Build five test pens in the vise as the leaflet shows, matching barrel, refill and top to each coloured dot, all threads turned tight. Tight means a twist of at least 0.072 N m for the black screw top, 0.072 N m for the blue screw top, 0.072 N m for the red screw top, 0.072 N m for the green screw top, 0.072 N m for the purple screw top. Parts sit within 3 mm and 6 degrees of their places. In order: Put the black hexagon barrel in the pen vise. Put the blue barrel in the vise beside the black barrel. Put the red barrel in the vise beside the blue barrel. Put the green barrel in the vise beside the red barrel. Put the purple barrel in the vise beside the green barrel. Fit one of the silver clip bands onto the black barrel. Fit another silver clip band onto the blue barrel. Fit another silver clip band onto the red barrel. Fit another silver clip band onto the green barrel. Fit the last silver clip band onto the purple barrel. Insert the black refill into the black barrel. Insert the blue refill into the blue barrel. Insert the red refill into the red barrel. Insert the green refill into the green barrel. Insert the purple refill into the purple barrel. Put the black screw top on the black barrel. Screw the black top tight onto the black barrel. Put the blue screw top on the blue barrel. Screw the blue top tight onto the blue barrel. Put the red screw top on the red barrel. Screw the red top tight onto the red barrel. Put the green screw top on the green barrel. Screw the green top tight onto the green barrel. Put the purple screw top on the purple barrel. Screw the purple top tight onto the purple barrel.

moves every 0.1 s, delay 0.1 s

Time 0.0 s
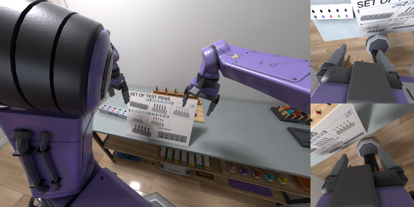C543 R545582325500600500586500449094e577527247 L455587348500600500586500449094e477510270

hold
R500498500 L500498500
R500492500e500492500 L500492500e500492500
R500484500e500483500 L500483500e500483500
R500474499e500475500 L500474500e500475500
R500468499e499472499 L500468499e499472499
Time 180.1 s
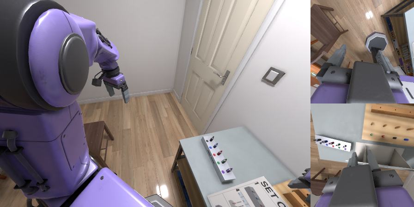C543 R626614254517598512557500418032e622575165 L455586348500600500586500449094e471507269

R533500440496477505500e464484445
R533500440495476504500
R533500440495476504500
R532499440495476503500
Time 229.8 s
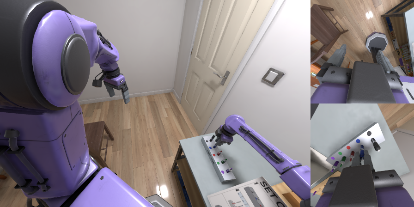C543 R602661325501600500547500588014e611592243 L455587348500600500586500449094e471507270

R500502500500568500500
R500502500501568500500e501495501
R500502500501568500500
R500502500501568501500e501496501
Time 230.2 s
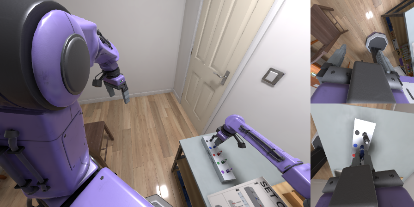C543 R602662325501600500595499530014e611589244 L455587348500600500586500449094e471507270

R500502500500569501500
R500502500500569501500e500493501
R500502500500568500500
R500502499500568500500e500493502
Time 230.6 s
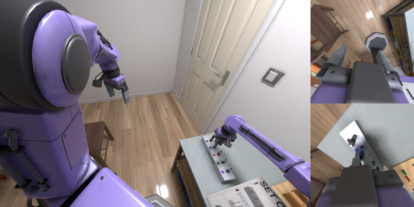C543 R602662325500600500589500454014e611586244 L455587348500600500586500449094e471507270

R500501499500568500500
R500501500500568501500e500492500
R500501500500568501500
R500501500500568501500e499493502
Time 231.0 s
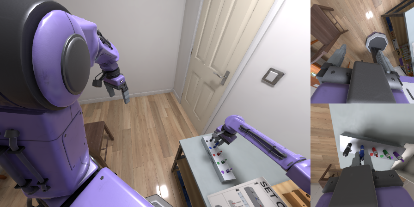C543 R602662325500600500531500405014e611583245 L455587348500600500586500449094e471507270

R500501500500564500500
R500501500500546500500
hold
R500501500501508500500
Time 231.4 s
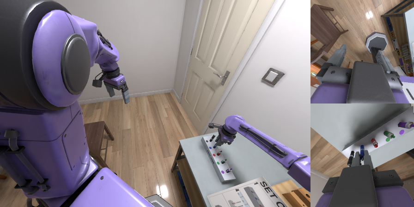C543 R602662325500600500465500406014e611581246 L455587348500600500586500449094e471507270

hold
hold
hold
R500501500500500500510
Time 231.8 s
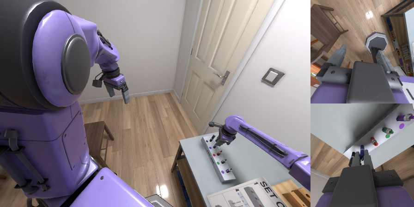C543 R602662325500600500462500408014e611581246 L455587348500600500586500449094e471507270

hold
hold
R500500500500499500500
R500500500500488500500e501506498
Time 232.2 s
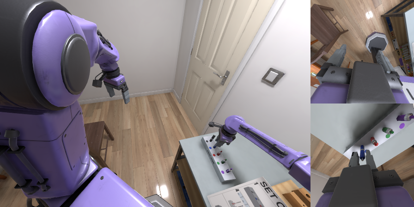C543 R602662325500600500461500408024e611581245 L455587348500600500586500449094e471507269

R500500500500467500500
R500500500500448500500
R500499500500436500500e501509499
R500500500500433500500
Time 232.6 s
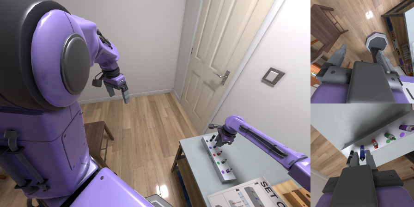C543 R602662325500600500499500400024e611582245 L455586348500600500586500449094e471507269

R500500499500433500500e501512498
R501500500500433500500
R501500500500433500500e500510498
R501500500500433500500
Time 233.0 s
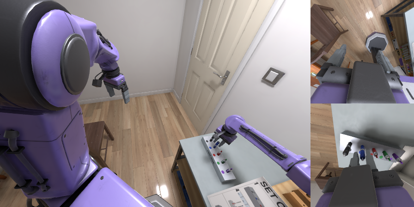C543 R602662325500600500569500428024e611586244 L455587348500600500586500449094e471507269

R500500500500433500500e500510498
R500500500500432500500
R499500500500432500500e499510499
R500500500500432500500
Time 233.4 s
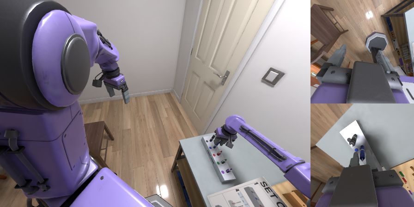C543 R602662325500600500600500497024e611589243 L455587348500600500586500449094e471507269

R500500500500433500500e499509498
R500500500500433500500
R500500500500433500500e499509498
R500500500500433500500
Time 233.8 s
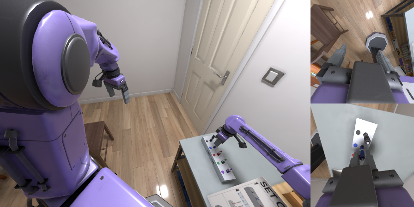C543 R602662325500600500573500569024e611591243 L455587348500600500586500449094e471507269

R499500499500433500500e499508499
R500500500501433500500
R500500500501432500500e500508497
R500500500501432500500
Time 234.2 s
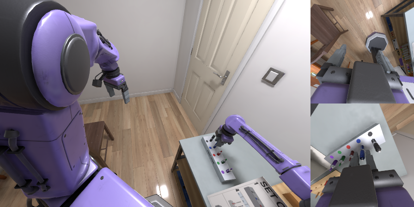C543 R602662325500600500504500600024e611594243 L455587348500600500586500449094e471507269

R500500500500432500500e498508499
R500500500500433500500
R500500500500433500500e498507499
R500500500500433500500
